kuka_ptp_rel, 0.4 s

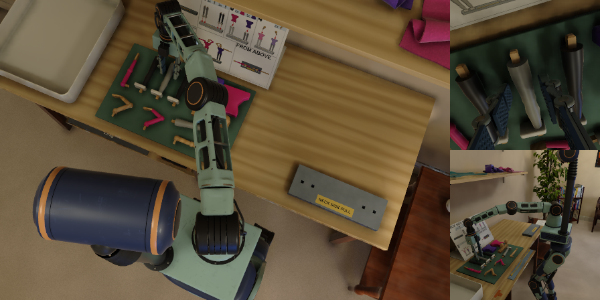R joints -25 86 47 33 141 -82 47, 516 413 40, -26 0 -97, 0 -100 0, 40. Torso joints 379. Base. Camera -46 -51 1481, 25 11 -96, 40 -92 0

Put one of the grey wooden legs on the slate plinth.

PTP_REL {A1 -0.01, A2 0.47, A3 0.00, A4 -0.24, A5 -0.03, A6 0.21, A7 0.05}
GRIP(0.0)
